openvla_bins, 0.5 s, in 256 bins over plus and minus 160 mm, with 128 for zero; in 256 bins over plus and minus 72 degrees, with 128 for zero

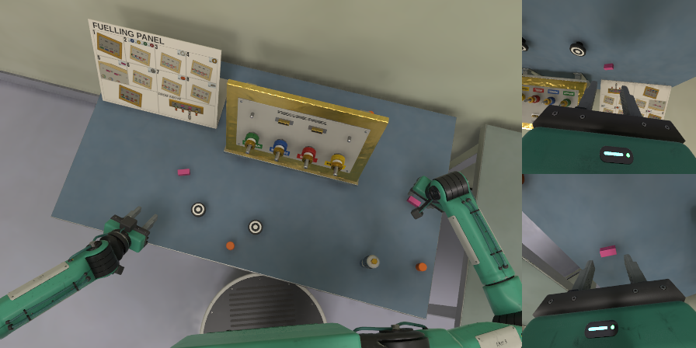R 498 77 1263, 2 20 98, -80 -59 14, 56. L -334 119 1173, 30 -44 85, -90 -41 10, 44. Base. Camera 1324, 0 -26 -97

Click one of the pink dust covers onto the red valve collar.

134 135 149 123 126 125 130 128 128 128 128 128 128 101 128 128 128
